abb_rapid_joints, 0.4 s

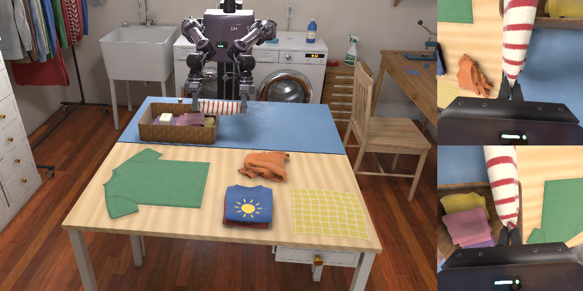R joints 103 -11 -145 21 -61 48 46, 742 -102 161, 26 -1 -96, 96 0 26, 4. L joints 103 -9 -145 22 -61 48 45, 742 120 160, 25 1 -97, -97 0 -25, 5. Torso joints 661. Base. Camera 2239 147 870, -85 -8 -51, -10 100 0
T_ROB_R: MoveAbsJ [102.9,-10.6,-144.7,20.5,-60.9,47.6,45.6], vmax, fine, tool0;
T_ROB_R: g_MoveTo 3.9;
T_ROB_L: MoveAbsJ [103.3,-8.8,-145.4,21.6,-60.7,48.4,44.9], vmax, fine, tool0;
T_ROB_L: g_MoveTo 4.8;
Set_torso [661.1];
Set_base [0.0,0.0,0.0];

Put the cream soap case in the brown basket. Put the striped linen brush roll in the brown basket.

T_ROB_R: MoveAbsJ [102.9,-10.5,-144.5,20.6,-60.9,47.5,45.5], vmax, fine, tool0;
T_ROB_L: MoveAbsJ [103.3,-8.8,-145.3,21.6,-60.8,48.3,44.8], vmax, fine, tool0;
T_ROB_L: g_MoveTo 4.2;
Set_base [0.0,-8.9,0.0];
